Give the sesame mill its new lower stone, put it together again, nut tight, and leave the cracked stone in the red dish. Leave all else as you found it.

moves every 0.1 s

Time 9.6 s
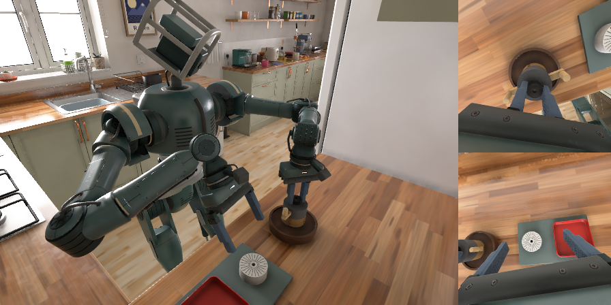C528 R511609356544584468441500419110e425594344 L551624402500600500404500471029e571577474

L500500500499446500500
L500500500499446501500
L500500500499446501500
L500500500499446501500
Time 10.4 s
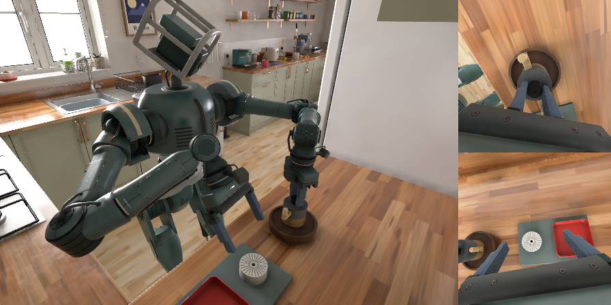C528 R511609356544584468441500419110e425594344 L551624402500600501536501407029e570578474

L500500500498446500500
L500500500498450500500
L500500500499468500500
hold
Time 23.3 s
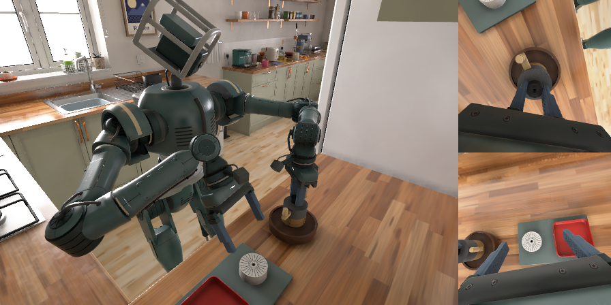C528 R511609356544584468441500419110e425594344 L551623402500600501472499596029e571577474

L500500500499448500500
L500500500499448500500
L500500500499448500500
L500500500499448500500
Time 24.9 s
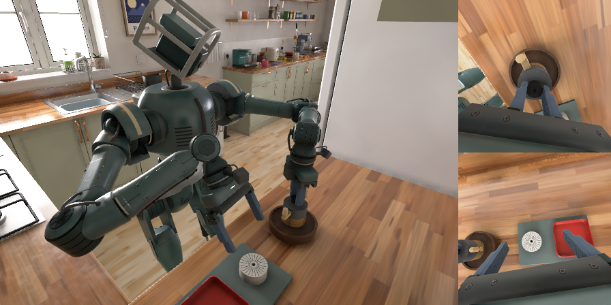C528 R511609356544584468441500419110e425594344 L551623402500600501529501404029e570577474

L500500500499448500500
L500500500499451500500
L500500500499470500500
L500500500499490500500
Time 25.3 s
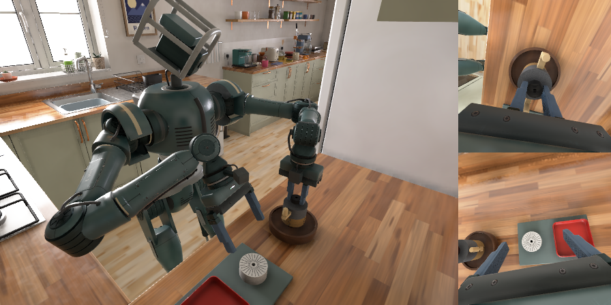C528 R511609356544584468441500419110e425594344 L551623402500600501581501441029e570578474

hold
hold
L500500500499500500510
L500500500499500500509
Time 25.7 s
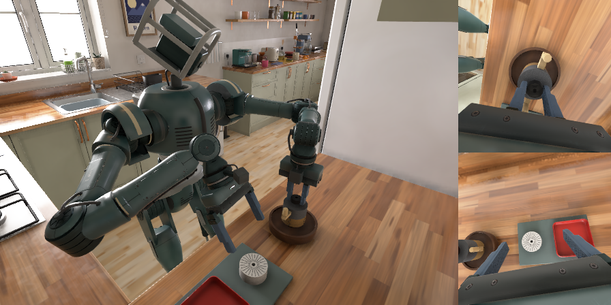C528 R511609356544584468441500419110e425594344 L551623402500600500582500442036e570578474

hold
hold
L500500500500512500500
L500500500500533499500
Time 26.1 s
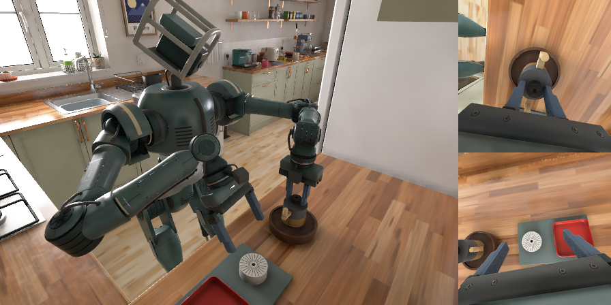C528 R511609356544584468441500419110e425594344 L551623402500600500573500431038e571578474

L500500500500547499500
L500500500500551500500
L500500500500551500500
L500500500500552499500
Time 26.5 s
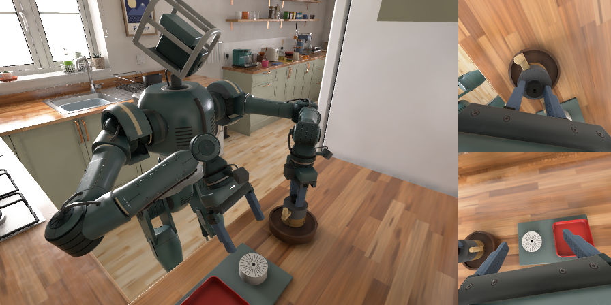C528 R511609356544584468441500419110e425594344 L551623402500600500505500400038e571578474

L500500500500552499500
L500500500500552500500
L500500500500552500500
L500500500500552499500
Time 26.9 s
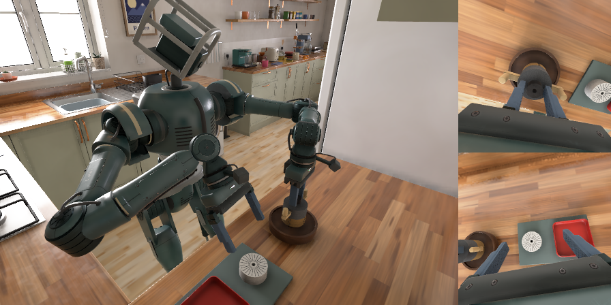C528 R511609356544584468441500419110e425594344 L551623402500600500432500426038e571578474

L500500500500552499500
L500500500500552499500
L500500500500551500500
L500500500501551500500
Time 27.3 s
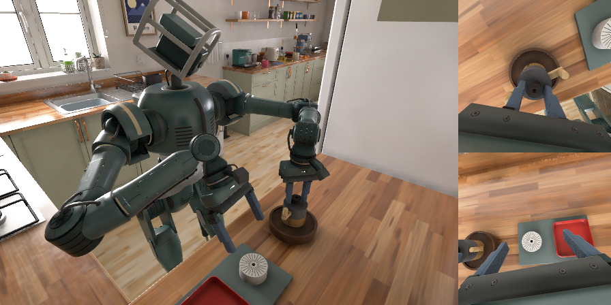C528 R511609356544584468441500419110e425594344 L551623402500600500400500495038e571578474

L500500500500552499500
L500500500500552499500
L500499500500552500500
L500499500500552500500
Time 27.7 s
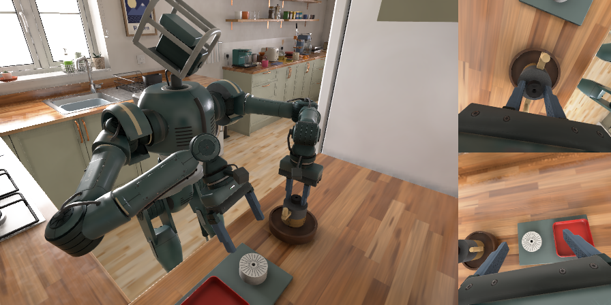C528 R511609356544584468441500419110e425594344 L551623402500600500426500568038e571577474

L500500500500552500500
L500500500500552499500
L500500500500552499500
L500500500501551499500
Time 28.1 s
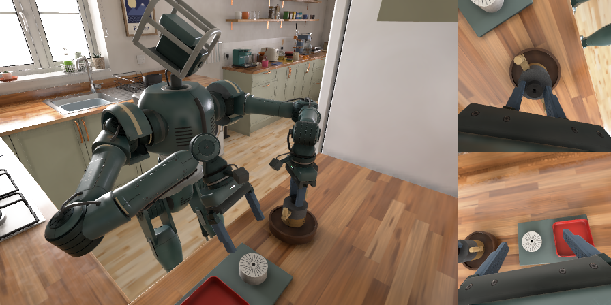C528 R511609356544584468441500419110e425594344 L551623402500600500496500600038e571577474

L500500500501551500500
L500500500500552500500
L500500500500552500500
L500500500500552499500
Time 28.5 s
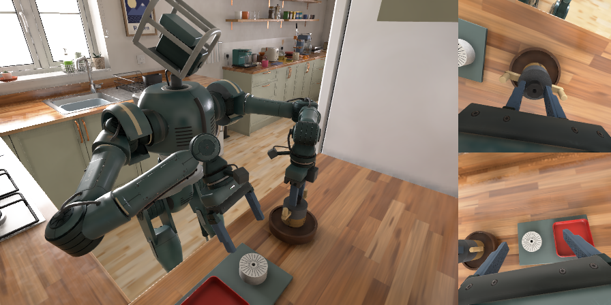C528 R511609356544584468441500419110e425594344 L551623402500600500567500574038e571577474

L500500500500552499500
L500500500500552500500
L500500500501540500500
L500500500500519500500
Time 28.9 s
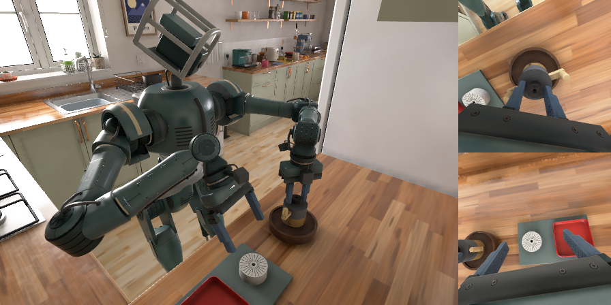C528 R511609356544584468441500419110e425594344 L551623402500600500598500518038e571577474

hold
hold
L500500500500500500462
hold
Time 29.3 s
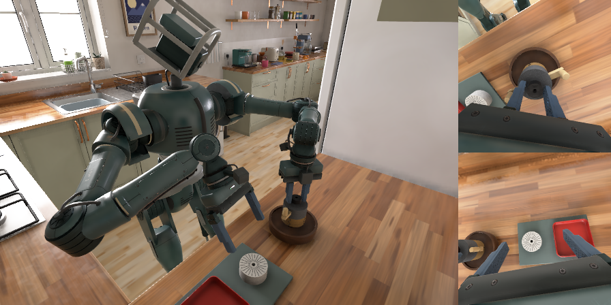C528 R511609356544584468441500419110e425594344 L551623402500600500599500516032e571577474

hold
hold
hold
hold
L500500500500488500500
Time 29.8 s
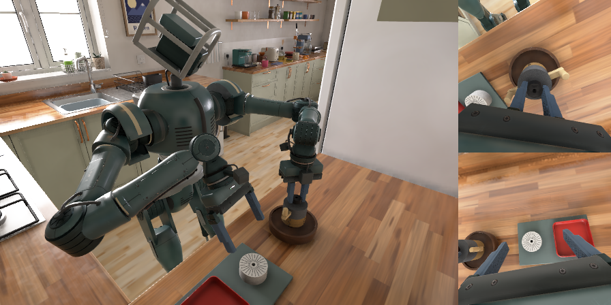C528 R511609356544584468441500419110e425594344 L551623402500600500598500519029e571577474

L500500500500467500500
L500500500500453500500
L500500500500449500500
L500500500500448501500
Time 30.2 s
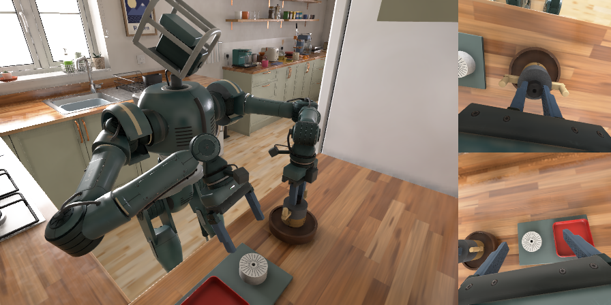C528 R511609356544584468441500419110e425594344 L551623402500600500564500577029e571577474

L500500500500448501500
L500500500500448501500
L500500500499448501500e501498500
L500500500499448501500
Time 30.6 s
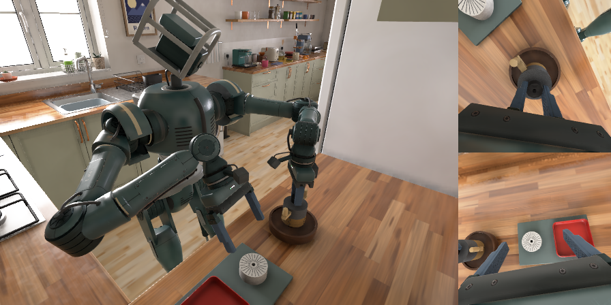C528 R511609356544584468441500419110e425594344 L551623402501600501491500600029e571577474

L500500500499448501500
L500500500499448501500
L500500500499448501500
L500500500499448501500
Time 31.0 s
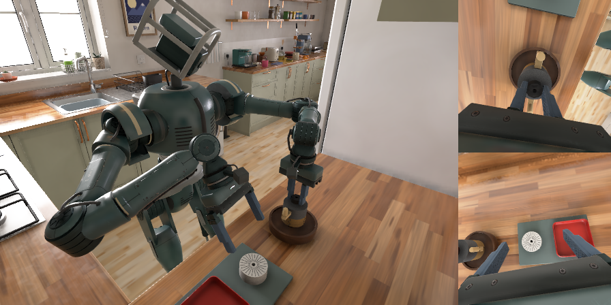C528 R511609356544584468441500419110e425594344 L551623402500600501423500564029e570577474

L500500500498448501500
L500500500498448500500
L500500500499448500500
L500500500499448500500
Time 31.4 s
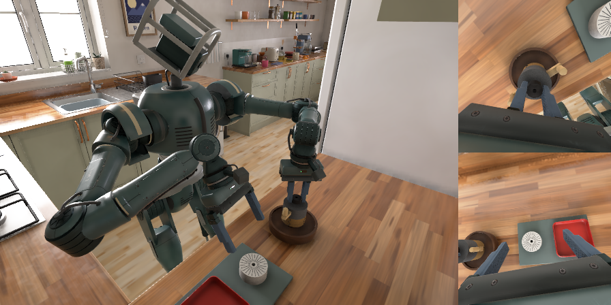C528 R511609356544584468441500419110e425594344 L551623402500600501400500490029e570577474

L500500500499448500500
L500500500499448500500e501498501
L500500500499449500500
L500500500499448500500
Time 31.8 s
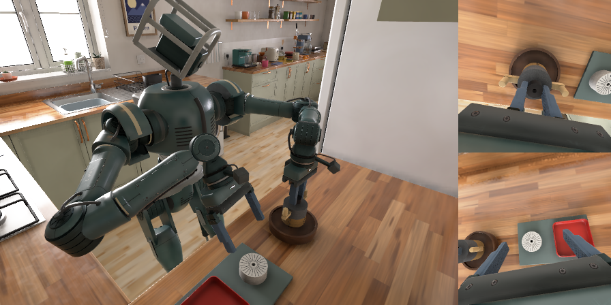C528 R511609356544584468441500419110e425594344 L551623402500600501436500423029e570577474

L500500500499448500500
L500500500499448500500
L500500500499448500500
L500500500499448500500
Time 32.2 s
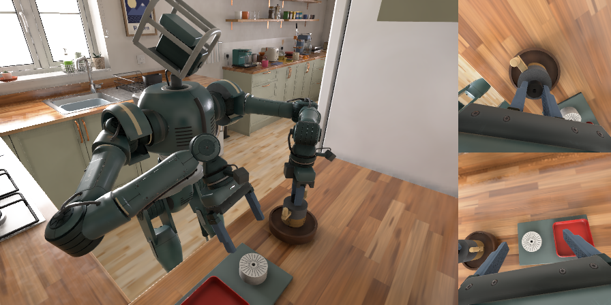C528 R511609356544584468441500419110e425594344 L551623402500600501510501400029e571577474

L500499500499448500500
L500498500499448500500
L500498500499449500500
L500498500500460500500
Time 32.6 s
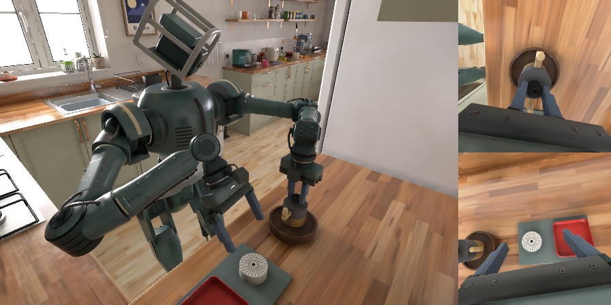C528 R511609356544584468441500419110e425594344 L551622402500600500576500435029e571577474

L500499500500481500500
L500500500500495500500
hold
hold
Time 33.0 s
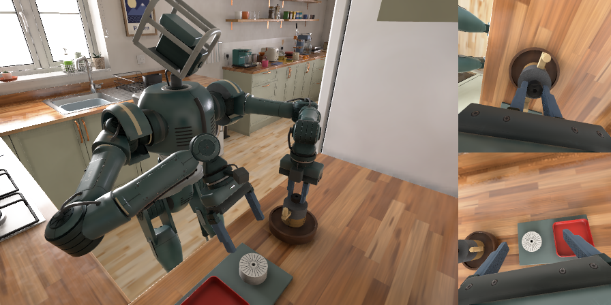C528 R511609356544584468441500419110e425594344 L551622402500600500582500442029e571577474

L499496500
R501500500500499500486 L499490500
R504501504500497500500 L500481500
R508501509500494500500 L502476501
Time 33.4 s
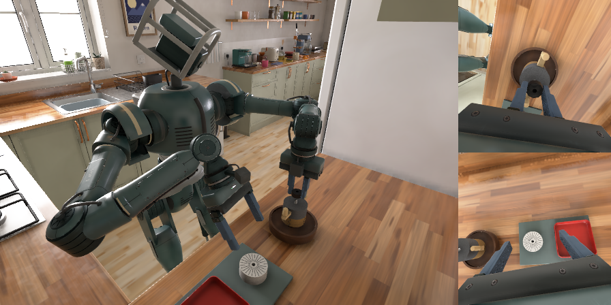C528 R512609357545584469444500417096e425594344 L551616402500600500582500442029e570575474

R515502517500489499500 L506478506498500498500
R521503523500485499500 L513484513496500495500
R523504526500483499500 L525492523494500491500e511493534
R524504527500483499500 L534497532492500488500
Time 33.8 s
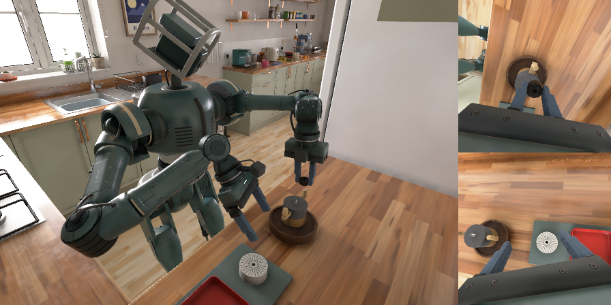C528 R521611367552583480464501407096e431596345 L559610410510599492581487443029e573571482

R524504528500483499500 L538501537491500487500
R524504528500482499500 L540504539491500486500
R524504527500482499500 L540504539490500486500
R523504527500483499500 L539503538490500486500
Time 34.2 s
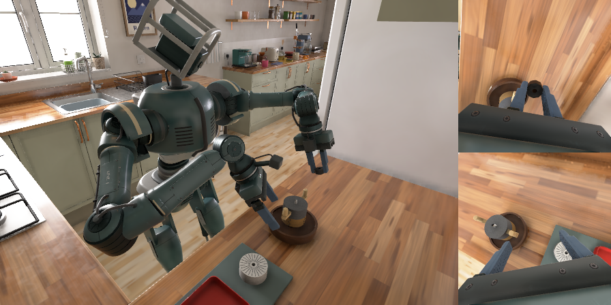C528 R532613379556583495490501400096e440598347 L576612427530593477576462447029e577574508

R523503527500483498500 L536502535491500487500
R523503527500483498500 L531502530493500489500
R523504527500482499500 L522501521495500492500
R522504527500482499500 L513500513497500495500
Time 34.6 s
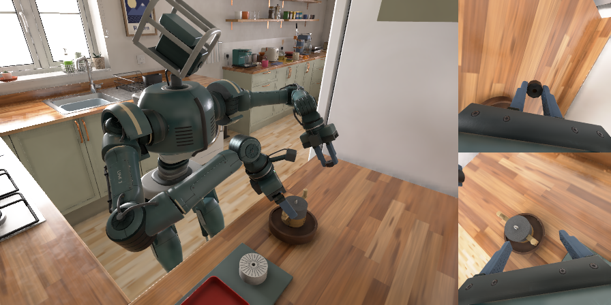C528 R542614391557582510517500401096e450599351 L588612438543584468569446451029e573577528

R521503525500484499500 L506500506
R520503524500485499500
R517503521501487499500
R513503516500490499500
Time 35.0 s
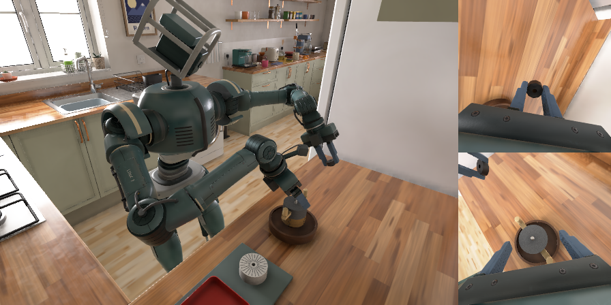C528 R550616401554581523538500407096e458599355 L589612439544584468568445451029e572577530

R508501510500493499500
R505500506500496499500
R502500503500498500500
hold
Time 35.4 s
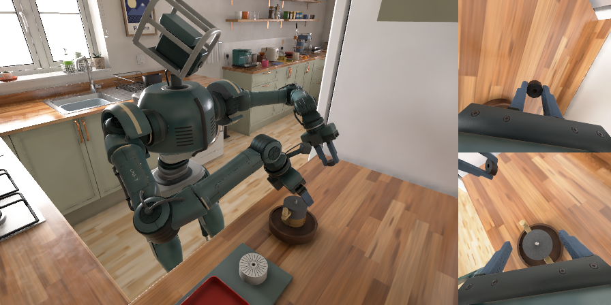C528 R552616403553581525543500410096e461600357 L589612439544584468568446451029e572577530

hold
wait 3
R499501499
hold
R500500500
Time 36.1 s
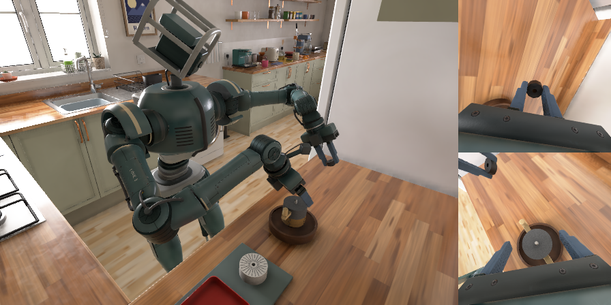C528 R552616403554581525543500410096e461600356 L589612439544584468568446451029e572577530

hold
R500501500
R500507500500499500500
R501515500500499500490
R501525500500499500500
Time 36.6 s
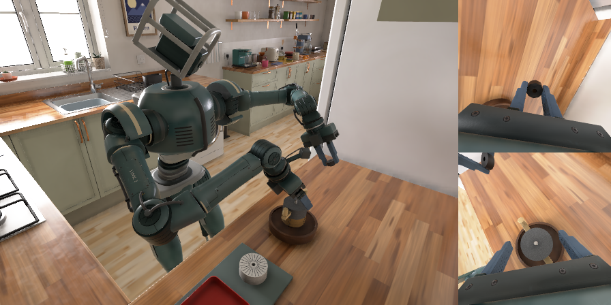C528 R552621403553581526544500410089e460601357 L589612439544584468568446451029e572577530

R501530500
R500525500
R500516500
R500507501
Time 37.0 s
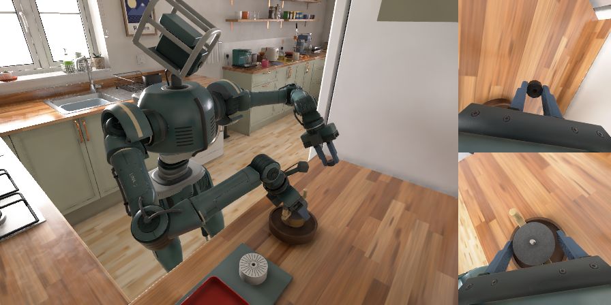C528 R553630403553581526544500410086e458606358 L589612439544584468568446451029e572577530

hold
hold
R500500500500500500460
R500500500500500500460
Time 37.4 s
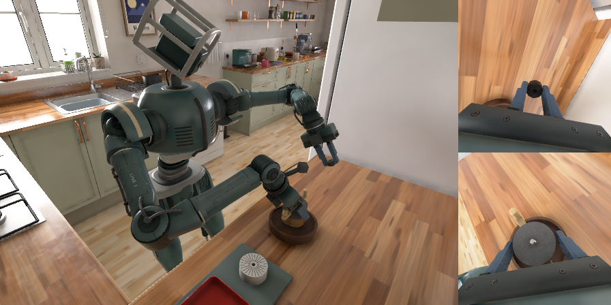C528 R552630403553581526544500410079e458607358 L589612439544584468568446451029e572577530

R500500500500500500460
R500500500500500500460
R500500500500500500460
R500500500500500500490
R500500500500500500490
R500500500500500500490
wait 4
R500493500
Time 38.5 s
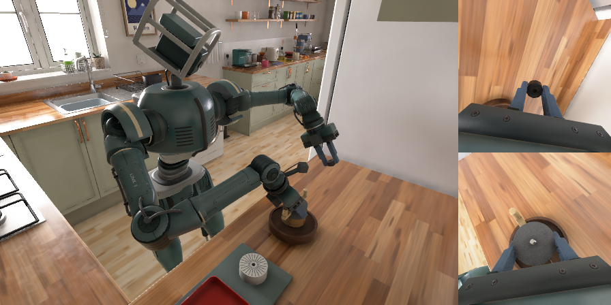C528 R552630403553581526544500410066e458607358 L589612439544584468568446451029e572577530

R500485500
R500472500 L500500500
R500462500
R500458500
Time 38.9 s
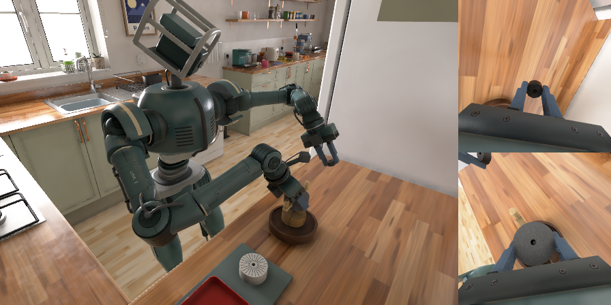C528 R552620403553581526544500410066e460601357 L589612439544584468568446451029e572577530

R500460498
R501470492501503499500
R502481484501506499500
R504498471500511500500
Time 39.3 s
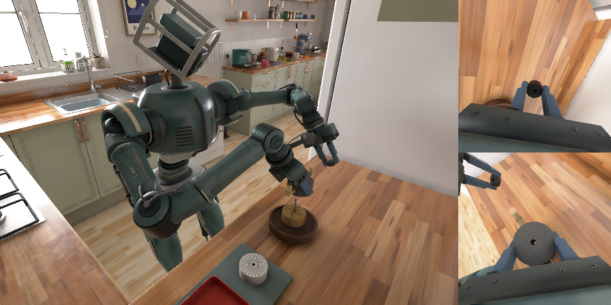C528 R553607400554580524540500408066e462595355 L589612439544584468568446451029e572577530

R506511460500516500500
R506520455500518500500
R506522453500518500500
R506523452500518499500
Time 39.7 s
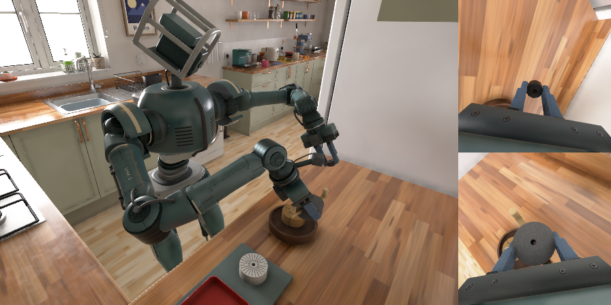C528 R556614381558581510516501401066e457597353 L589612439544584468568446451029e572577530

R505524453499519500500
R505524459499517500500
R504525465500514500500
R502528475500510500500
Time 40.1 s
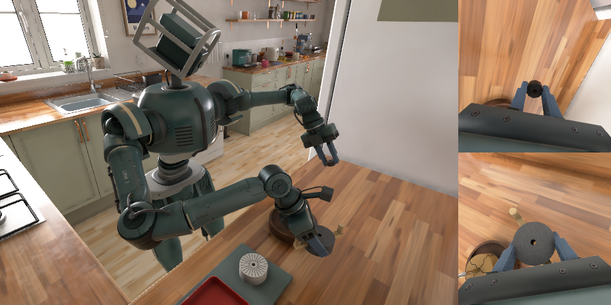C528 R558626362559581495490501400066e454601353 L589612439544584468568446451029e572577530

R501529485500506499500
R500530494
R500530499
R500526501
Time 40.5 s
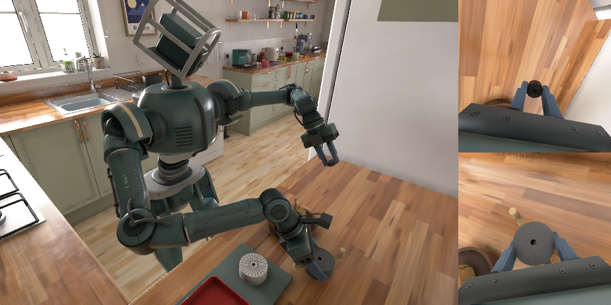C528 R558639358559580492485501401066e452606354 L589612439544584468568446451029e572577530

R500521501
R499514501
R499508501
R500503500
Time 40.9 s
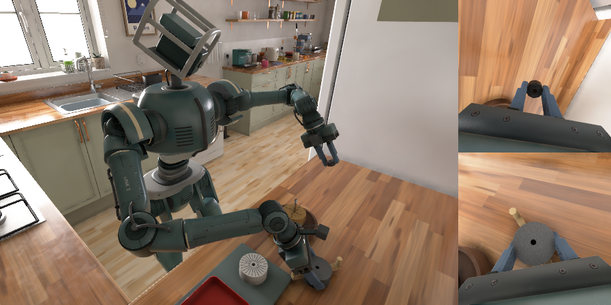C528 R558647358559580492485501401066e451610356 L589612439544584468568446451029e572577530

hold
hold
R500501500500500500518
hold
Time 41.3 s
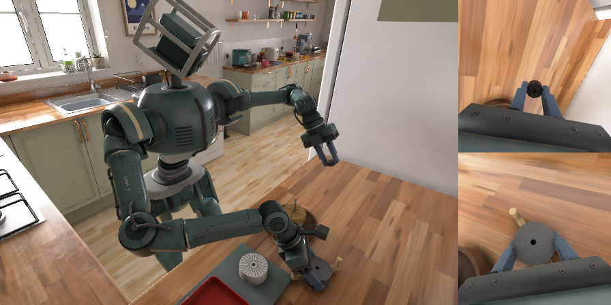C528 R558647358559580492485500401072e451610356 L589612439544584468568446451029e572577530

hold
hold
R500499500
R500493500
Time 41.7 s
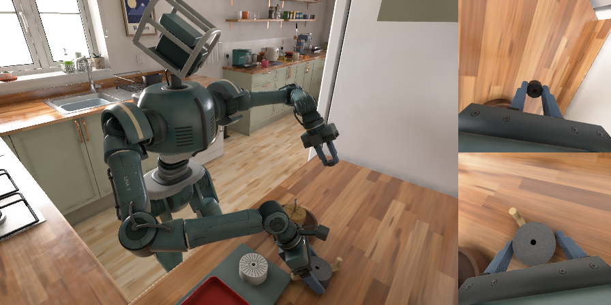C528 R558647358559580492485501401084e451610356 L589612439544584468568446451029e572577530

R500484500
R500471500
R500460502
R499459508500502501500
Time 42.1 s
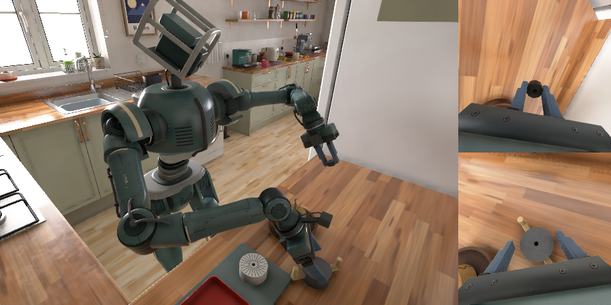C528 R558635359559580491485500401084e452605354 L589612439544584468568446451029e572577530

R498463516500503501512
R496470528500505502500
R495476537501507503500
R494481544501508503500
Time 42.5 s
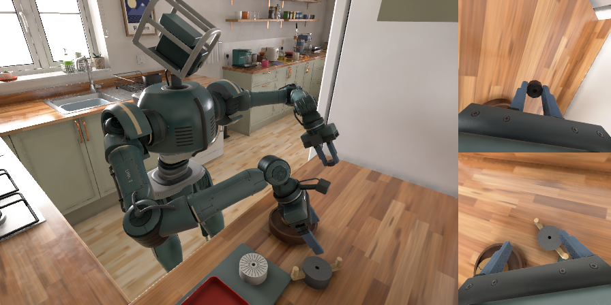C528 R557621370556582488478501403096e458599354 L589612439544584468568446451029e572577530

R493485547500508503500
R493489548500506502500
R494494547501504501500
R495499541
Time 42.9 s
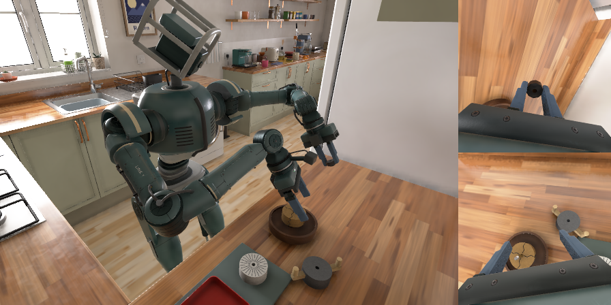C528 R554616391552583483468500405096e467597360 L589612439544584468568446451029e572577530

R496501534500500501500
R497501524
R498500514
R499500506
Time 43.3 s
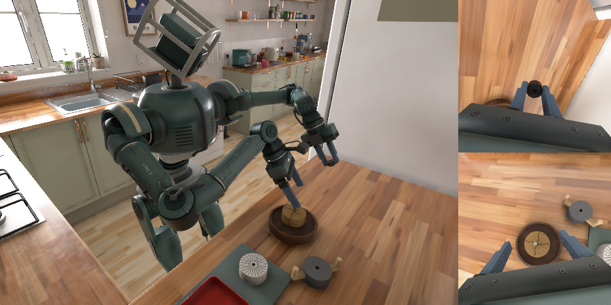C528 R552616402552584483468500405096e472597364 L589612439544584468568446451029e572577530

hold
hold
R501507500
R501515500500500500490
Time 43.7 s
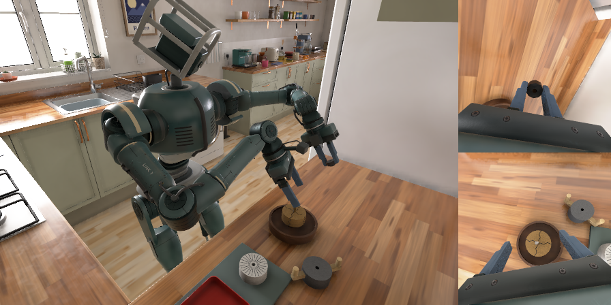C528 R552617402552584483468500405096e472598364 L589612439544584468568446451029e572577530

R500525499
R500532499
R500534500
R500532500
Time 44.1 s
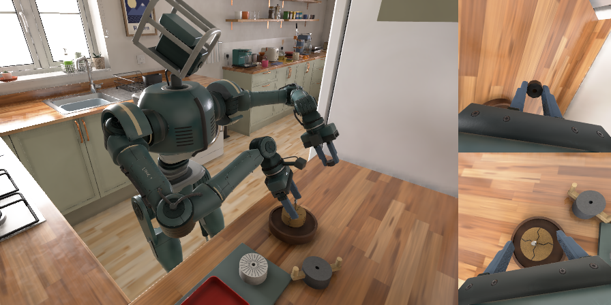C528 R553630402552584483468500405086e469604364 L589612439544584468568446451029e572577530

R499525500
R499515500
R500507500
hold
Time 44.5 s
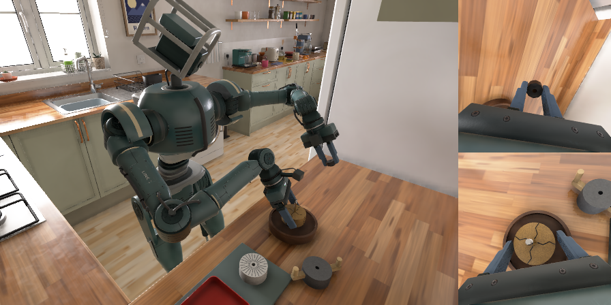C528 R552638402552584483468500405086e467608365 L589612439544584468568446451029e572577530

hold
R500500500500500500460
R500500500500500500460
R500500500500500500460
